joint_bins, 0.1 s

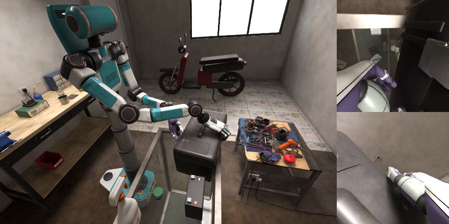R joints 46 8 -34 54 10 -53 29, 711 -111 142, 10 0 -99, 99 -2 10, 0, tips 64 95 80, 23 89 110, 5 92 116, -13 87 111, -33 77 96. L joints 7 2 -25 87 28 -48 144, 509 -66 82, 63 -77 -7, 1 -9 100, 40, tips 15 -20 122, 21 -75 123, 4 -75 123, -12 -76 120, -28 -78 107. Torso joints 685. Camera 674 -794 757, -27 79 -55, 96 26 -9

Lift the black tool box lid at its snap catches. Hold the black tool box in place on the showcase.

127 128 128 128 128 128 128 0 128 128 128 128 128 128 128 128 128 128 128 128 128 128 128 129 128 128 127 128 128 128 109 128 128 128 128 128 128 128 128 128 128 128 128 128 128 128 128
